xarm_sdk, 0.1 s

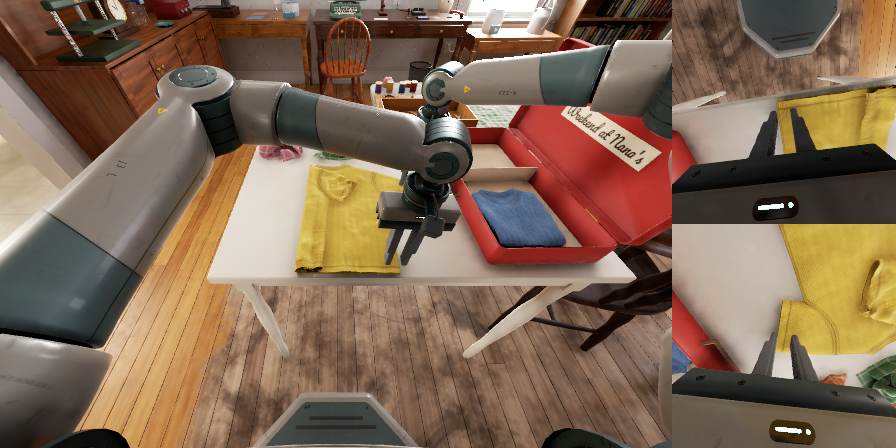R 691 -206 26, 4 6 -100, 53 85 7, 24. L 439 -130 27, 0 7 -100, 0 100 7, 24. Base. Head 0 48. Camera 135 -2 476, 67 0 -75, 0 -100 0
right.set_servo_cartesian([691.2, -205.7, 25.5, 176.1, -0.1, 148.2])
right.set_gripper_position(163)
left.set_servo_cartesian([439.0, -130.3, 26.5, 176.2, 0.0, 179.9])
left.set_gripper_position(162)
base.move(0.0, 0.0, 0.0)
head.move(0.0, 48.0)

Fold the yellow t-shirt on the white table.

right.set_servo_cartesian([690.2, -207.5, 17.3, 176.1, 0.0, 148.2])
left.set_servo_cartesian([437.9, -131.1, 17.6, 176.2, 0.0, 179.9])
